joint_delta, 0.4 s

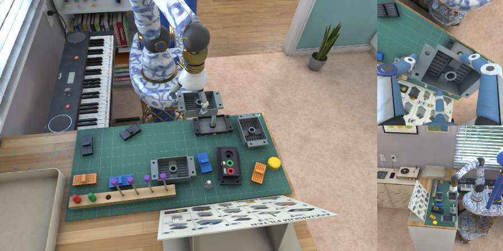R joints -105 -14 -77 121 -16 64 -54, 368 102 198, 0 -2 -100, 1 100 -2, 93, tips 0 -54 147, 48 26 147, -49 27 147. Torso joints 536. Base. Camera 959 6 873, -59 9 -81, 12 99 2

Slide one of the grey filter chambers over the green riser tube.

R273564341498577460528485t500513499i479491498m520490498 B500500500
